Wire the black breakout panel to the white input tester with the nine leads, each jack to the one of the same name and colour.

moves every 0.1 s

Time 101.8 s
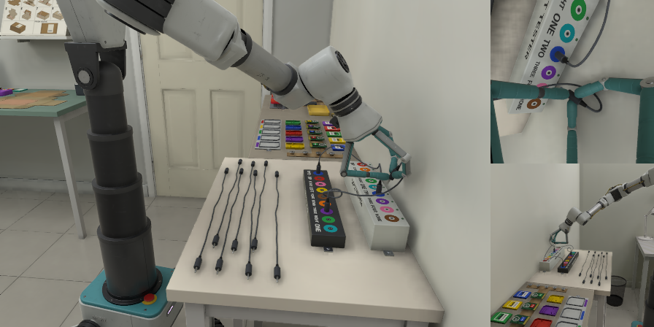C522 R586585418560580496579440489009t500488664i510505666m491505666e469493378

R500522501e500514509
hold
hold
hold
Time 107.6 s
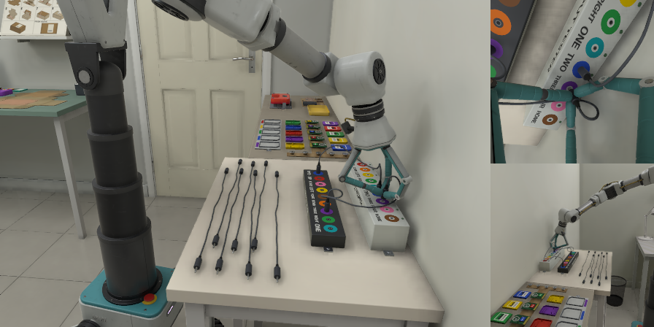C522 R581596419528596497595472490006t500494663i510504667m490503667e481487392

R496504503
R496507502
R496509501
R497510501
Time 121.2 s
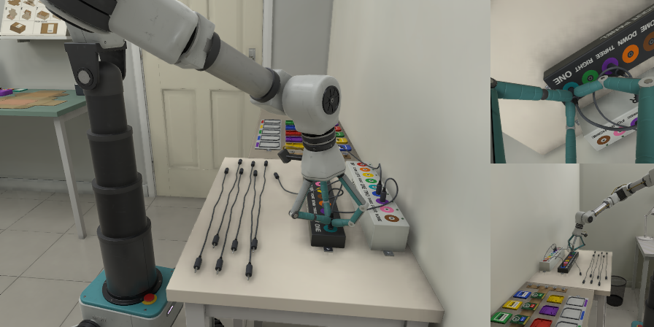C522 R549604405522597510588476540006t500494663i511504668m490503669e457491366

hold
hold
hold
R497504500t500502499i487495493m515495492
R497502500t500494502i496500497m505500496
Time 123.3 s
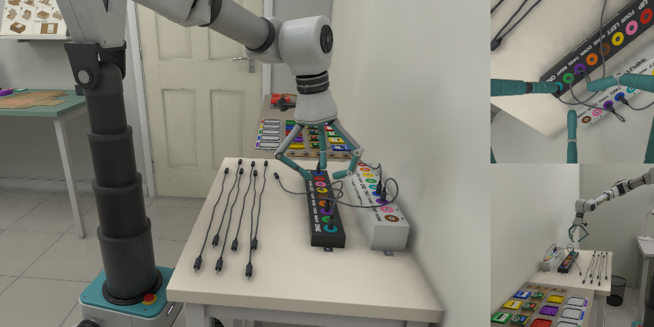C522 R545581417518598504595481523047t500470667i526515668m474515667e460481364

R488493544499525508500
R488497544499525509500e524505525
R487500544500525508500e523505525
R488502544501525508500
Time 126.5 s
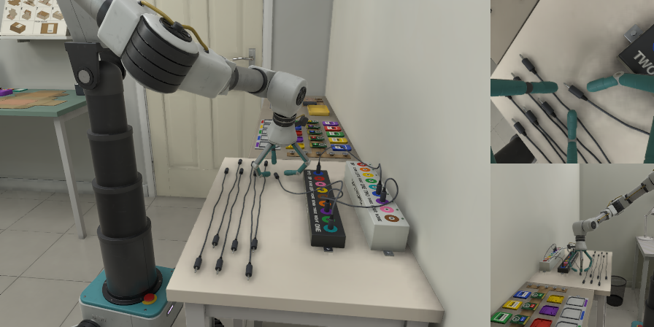C522 R526610487495593535514536408047t500471667i526515668m474515667e469515398

R501511501t500504500i496497500m504498500
R501512501t500504500i496498500m504498500
R500509501t500504500i496498500m504498500
Rt500504500i496498500m504498500
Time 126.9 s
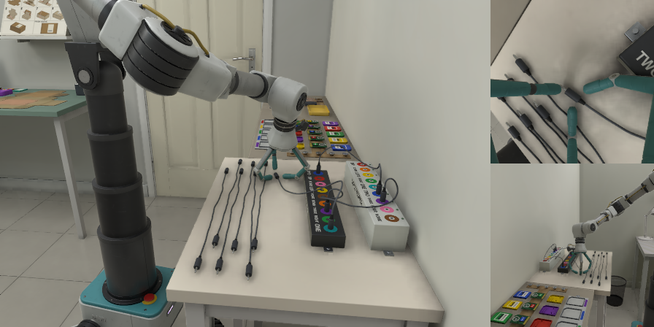C522 R526613487495593535515536408035t500476667i520512667m479512667e468517400

R499503502t500504500i496498500m504498500
Rt500504501i496498501m504498501
R499502503t500504501i496498501m504498501
R499501503t500505501i496498501m504498501
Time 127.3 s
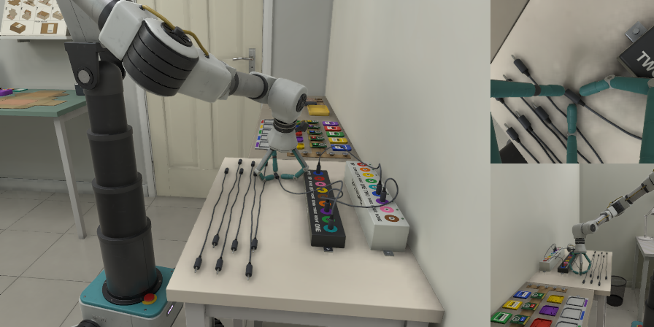C522 R527614488495594535515535408024t500482668i516509667m484509667e468517401

R498501503t500505500i496498501m504498501
Rt500506499i496498500m504498500
Rt500500499i496498500m504498500
Ri496498500m504498500
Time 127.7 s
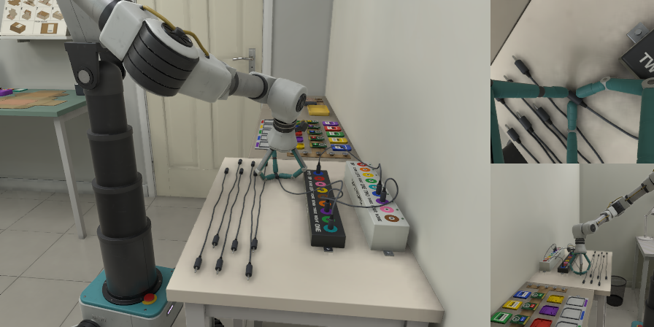C522 R526614488495593535515535408013t500487668i511506667m488507667e468517401

R499497501i496498500m500500501
R499493501t500505498i497498498m503499498
R499488501t500509496i493496495m507497495
R499482501t500511495i490495493m512494493
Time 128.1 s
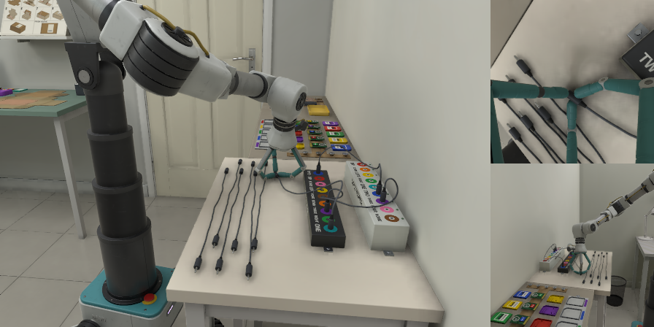C522 R526612488495593535514536408010t500489666i509505667m489506667e468517400

R499477501
R499475501t500506496
R500480501
hold
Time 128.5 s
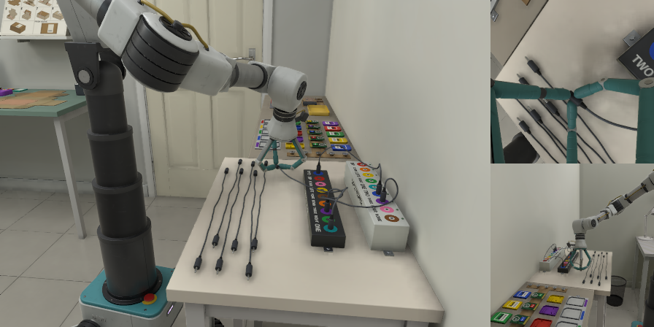C522 R526606488495593535514536408008t500490665i509505666m490505666e469514398

Rt500506497
hold
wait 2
R499499501
R499496501e502495497
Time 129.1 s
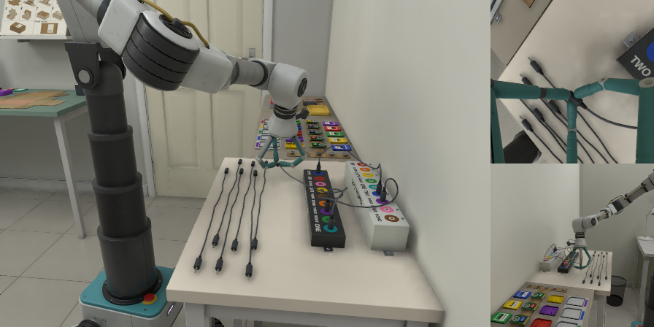C522 R526605488495593535514536408008t500490665i509505666m490505666e469514398

R499486501498497500500
R500472500495494499500
R502456498492489498500
R505444495489484497500
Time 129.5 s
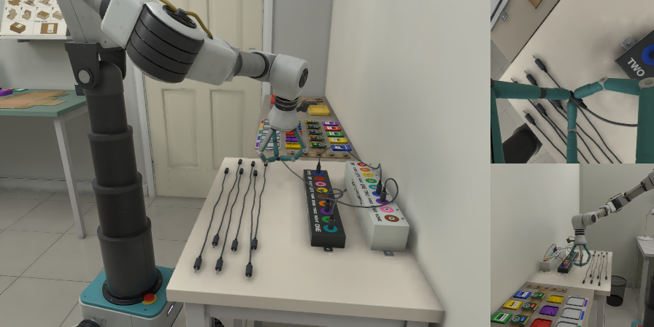C522 R526598488494595532519532407008t500490665i509505666m490505666e472510397

R510438490486481495500e527457502
R515436485485479495500e528452504
R521438479485479494500e526451504
R527441474485478493500
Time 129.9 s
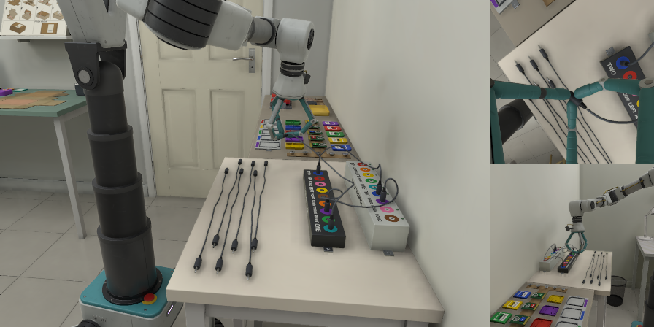C522 R531580482494599516540517410008t500490665i509505666m490505666e480496398

R531445469485478492500
R535449466486478491500
R537452464486479491500
R539455462487479490500
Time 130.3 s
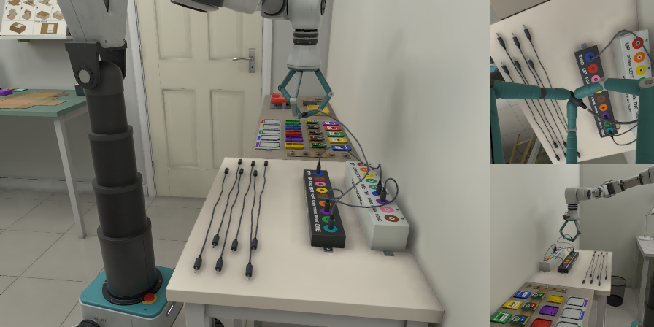C522 R542564471502600501561500421008t500490665i509505666m490505666e485483398

R540456461488479489500e505465492
R541457461488478488500e502465489
R541456460489478487500
R542458460490478486500
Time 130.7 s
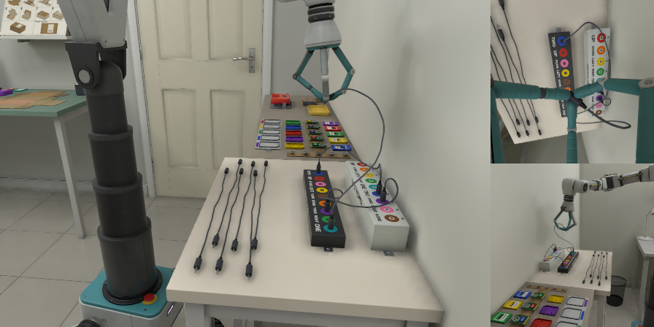C522 R555551458515598490576482438008t500490665i509505666m490505666e486473395

R544463459491479486500
R546473458491479486500
R547493460492479485500e490495481
R544515465493478485500
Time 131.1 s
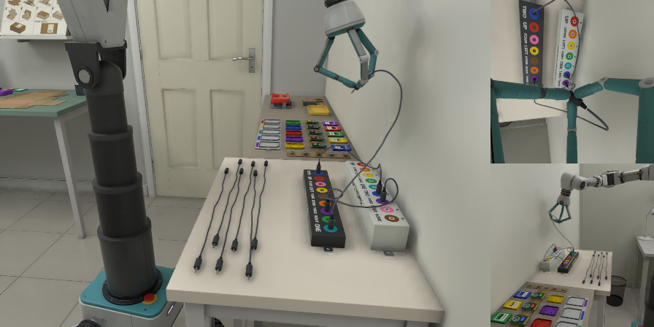C522 R571542445532594487584466458008t500490665i509505666m490505666e483467389

R536538474494478484500
R528554483495478484500
R519566491496480485500
R514571496498483487500e484547494
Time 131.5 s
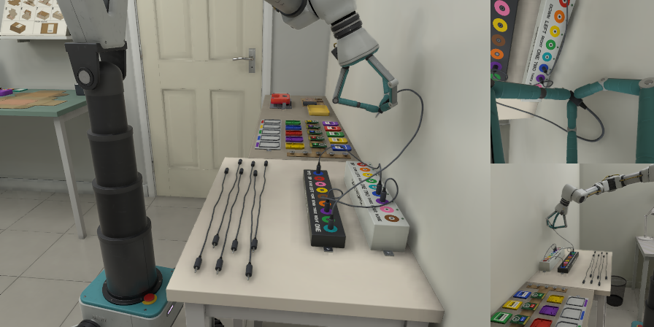C522 R582555438549587491585450480008t500490665i509505666m490505666e479476384

R511573499499488490500e490544504
R510571500
R508565501
R506557501
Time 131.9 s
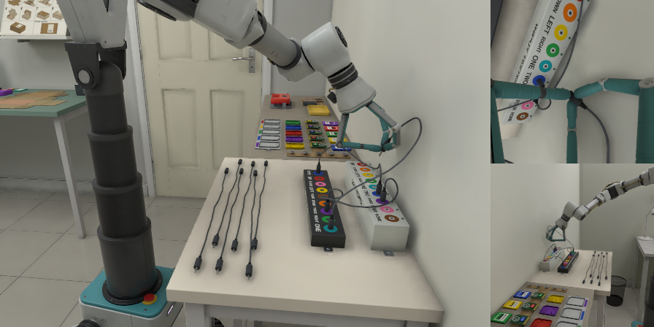C522 R587577437556583496582444489008t500490665i509505666m490505666e477489387

R503546501
R501535501
R500522501
hold
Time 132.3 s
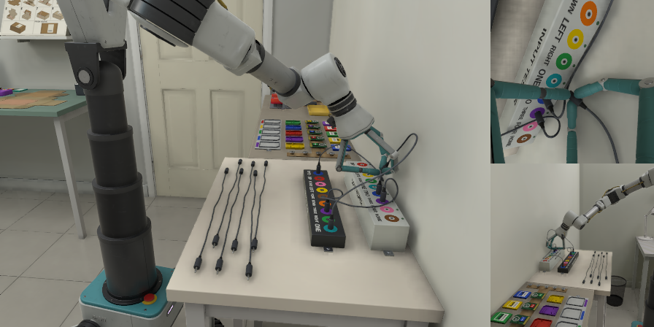C522 R588590437557582496582443489008t500490665i509505666m490505666e476497391

R500503501500500500500
Rm511496494
hold
hold
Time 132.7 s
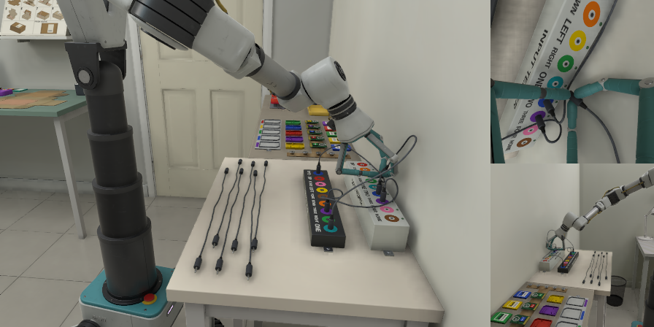C522 R588591437557582496582443489008t500490665i509505666m490506666e476498392

hold
R498501500500500501500e502497501
R497504500500500502500e503497502
R496506500
R496506500
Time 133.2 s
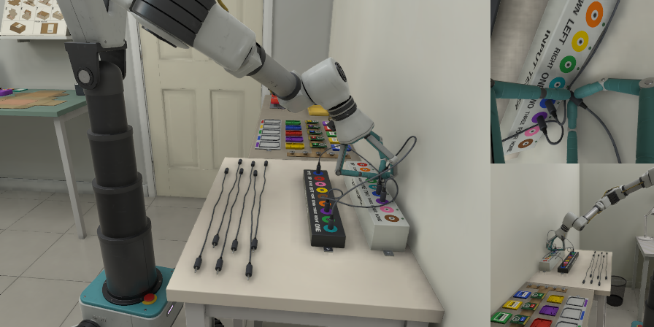C522 R587592437555583496583445489008t500490665i509505666m490506666e477497392

R496505501500500501500
R496505501
R497504501
R497504502
